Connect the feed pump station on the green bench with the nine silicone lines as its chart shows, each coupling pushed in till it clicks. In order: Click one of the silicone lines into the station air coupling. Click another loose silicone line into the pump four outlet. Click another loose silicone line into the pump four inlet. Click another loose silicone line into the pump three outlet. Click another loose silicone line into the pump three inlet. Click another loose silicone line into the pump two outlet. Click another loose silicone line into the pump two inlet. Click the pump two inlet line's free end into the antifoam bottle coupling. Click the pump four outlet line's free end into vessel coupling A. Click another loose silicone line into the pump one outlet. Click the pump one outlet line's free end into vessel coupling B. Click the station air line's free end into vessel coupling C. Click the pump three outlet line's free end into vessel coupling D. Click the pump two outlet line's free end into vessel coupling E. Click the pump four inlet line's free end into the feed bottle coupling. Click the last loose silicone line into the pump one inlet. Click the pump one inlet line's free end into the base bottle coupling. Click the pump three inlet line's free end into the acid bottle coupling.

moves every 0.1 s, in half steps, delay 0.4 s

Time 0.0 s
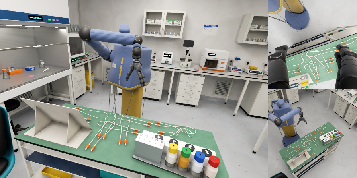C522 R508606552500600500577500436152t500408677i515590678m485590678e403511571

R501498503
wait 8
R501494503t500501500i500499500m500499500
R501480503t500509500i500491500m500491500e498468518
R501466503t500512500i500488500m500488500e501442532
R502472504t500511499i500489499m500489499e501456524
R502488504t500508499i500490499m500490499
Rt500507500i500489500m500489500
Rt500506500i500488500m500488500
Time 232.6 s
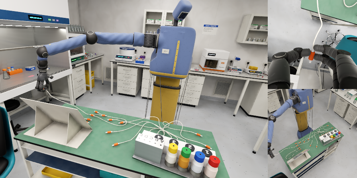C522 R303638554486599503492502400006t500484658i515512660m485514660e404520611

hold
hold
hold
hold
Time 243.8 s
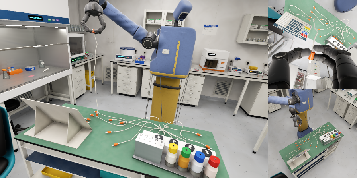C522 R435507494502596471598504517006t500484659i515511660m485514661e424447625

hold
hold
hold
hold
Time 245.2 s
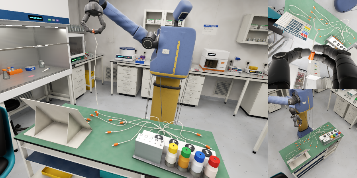C522 R435507494502596471598504517006t500484659i515511660m485514661e424447625

hold
hold
hold
hold
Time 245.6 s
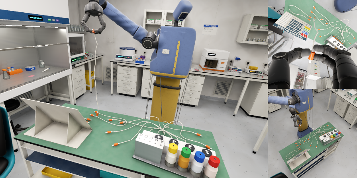C522 R435507494502596471598504517006t500484659i515511660m485514661e424447625

hold
hold
hold
hold
hold
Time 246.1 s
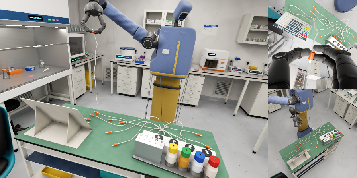C522 R435507494502596471598504517006t500484659i515511660m485514661e424447625

hold
hold
hold
hold
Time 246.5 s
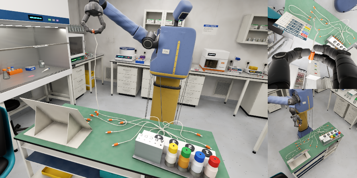C522 R435507494502596471598504517006t500484659i515511660m485514661e424447625

hold
hold
hold
hold
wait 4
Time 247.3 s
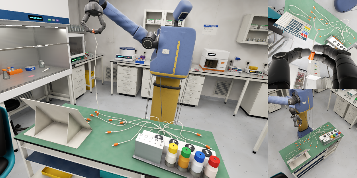C522 R435507494502596471598504517006t500484659i515511660m485514661e424447625

hold
hold
hold
hold
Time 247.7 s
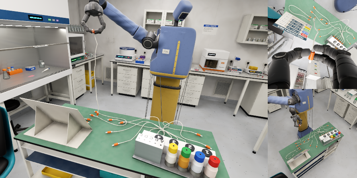C522 R435507494502596471598504517006t500484659i515511660m485514661e424447625

hold
hold
hold
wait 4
R530498476
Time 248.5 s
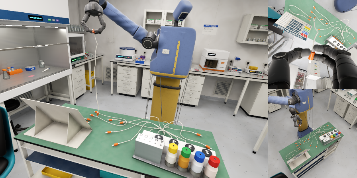C522 R435507494502596471598504517006t500484659i515511660m485514661e424447625

R555498452
R567498441e523472443
R569496442t500514492i500489494m500488494e523474446
R565496447t500513492i500490494e521482449
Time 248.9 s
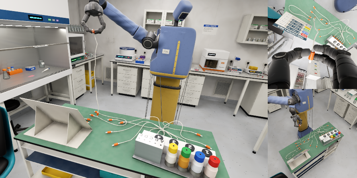C522 R436507493502596470598504517006t500484659i515511660m485514661e424447625

R561498449t500514491i500489493m500487493e520486446
R563496448t500516491i500487493m500486493
R564496446t500515491i500488493
R564498446t500513492i500490494m500489494
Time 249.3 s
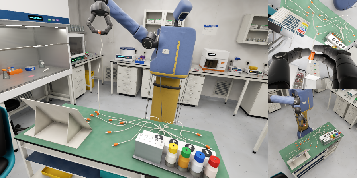C522 R447507482501596471598504517006t500484659i515511660m485514661e429440613

R565496444t500512493i500490495e529486440
R565496444e534486441
R564496446e533490442
R563496448
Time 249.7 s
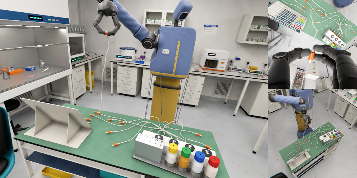C522 R462507468501596471598504517005t500484659i515511660m485514661e435436601

R559502450
R536522471
R515542491
R502552504t500513492i500489494m500488494e478526493
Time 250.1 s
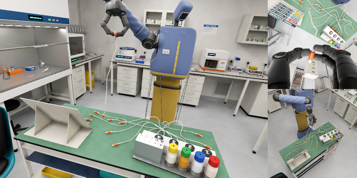C522 R473507457501596471598504517006t500484659i515512661m485514661e443432588

R500552507t500512493i500490494m500489494
R504542505t500513493
R506530502t500512493
R507512500
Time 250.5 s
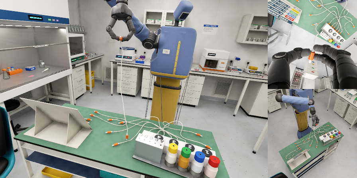C522 R481512449501596471598504517006t500484659i515512661m485514661e446433579

hold
hold
hold
hold
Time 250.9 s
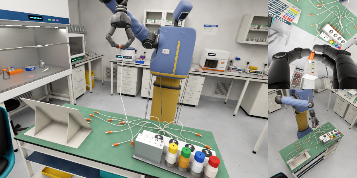C522 R481522450501596470598504517006t500484659i515512660m485514661e442437578

hold
R502498501
R502500501
hold
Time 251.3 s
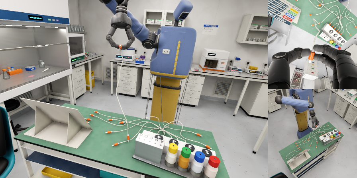C522 R481522450501595470598504517006t500484659i515512660m485514661e442437578

hold
hold
R503496502
R503496502
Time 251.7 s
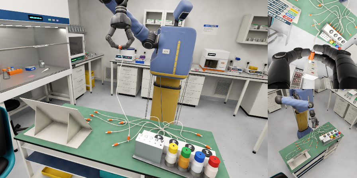C522 R480523450501595470598504517006t500484659i515512660m485514661e442438578

hold
hold
hold
hold
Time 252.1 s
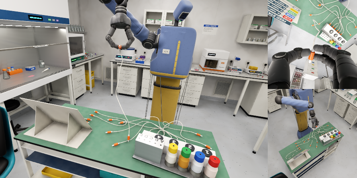C522 R480523450501595470598504517006t500484659i515512660m485514661e442438579

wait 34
R489492510
R476488515
R470486521
R471488519e490502520
